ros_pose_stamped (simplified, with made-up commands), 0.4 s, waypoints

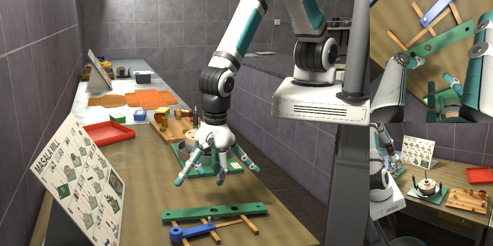R 268 472 963, 2 -3 -100, 66 -75 4, 56, tips 0 -36 146, 113 -37 129, 21 29 147, -21 29 147, -109 -35 132. Base. Camera 12 1288 1375, 37 -88 -30, -93 -38 -1
pose: {position: {x: 0.2679, y: 0.4717, z: 0.9627}, orientation: {x: 0.935, y: 0.353, z: 0.005, w: 0.017}}
gripper: {position: 0.0558}
thumb: {thumb_x: 0.0000, thumb_y: -0.0361, thumb_z: 0.1464}
index: {index_x: 0.1130, index_y: -0.0371, index_z: 0.1289}
middle: {middle_x: 0.0213, middle_y: 0.0287, middle_z: 0.1465}
ring: {ring_x: -0.0210, ring_y: 0.0291, ring_z: 0.1465}
little: {little_x: -0.1094, little_y: -0.0354, little_z: 0.1324}
base: {forward: 0.0000, left: 0.0000, turn_left: 0.000}

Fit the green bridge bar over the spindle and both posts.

pose: {position: {x: 0.2565, y: 0.4999, z: 0.8947}, orientation: {x: 0.965, y: 0.261, z: -0.002, w: -0.001}}
gripper: {position: 0.0557}
thumb: {thumb_x: 0.0000, thumb_y: -0.0360, thumb_z: 0.1460}
index: {index_x: 0.1132, index_y: -0.0372, index_z: 0.1289}
middle: {middle_x: 0.0216, middle_y: 0.0289, middle_z: 0.1466}
ring: {ring_x: -0.0211, ring_y: 0.0294, ring_z: 0.1466}
little: {little_x: -0.1134, little_y: -0.0365, little_z: 0.1284}
